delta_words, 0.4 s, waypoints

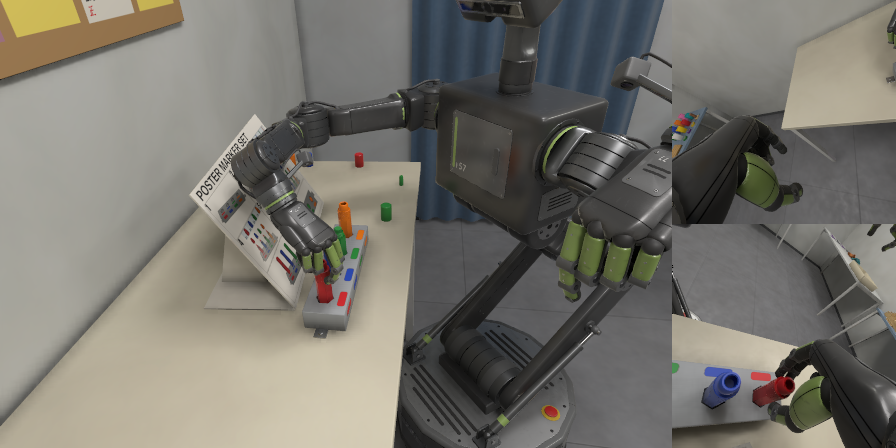R -70 492 627, 0 100 0, 79 0 -62, 32, tips 15 24 124, 24 70 126, 6 70 125, -10 40 66, -21 39 59. L 234 299 336, 0 100 1, 93 -1 37, 27, tips 15 -17 125, 15 -75 125, 6 -44 74, -10 -41 66, -21 -39 59. Base. Camera 599, -4 53 85, 100 8 0

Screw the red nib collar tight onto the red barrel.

R right 1 ccw 36 close 12t500506500i500493500m500494500r500500499l500500500 L up 1 tipaway 0 open 1t500500500i500499500m500500500r500500500l499499499 B500500500
